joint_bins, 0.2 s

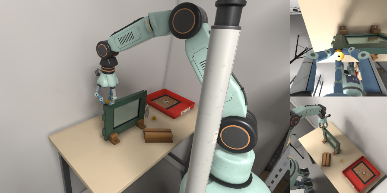R joints -30 26 89 -4 59 137, 453 269 1010, -1 0 -100, -24 -97 0, 23, tips 0 -20 146, 17 9 146, -17 9 146. Torso joints 274. Base. Camera -270 519 1450, 75 -48 -46, -48 -87 11

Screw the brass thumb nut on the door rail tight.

129 128 128 130 127 204 39 128 121 130 137 133 131 120 131 131 128 128 128 128
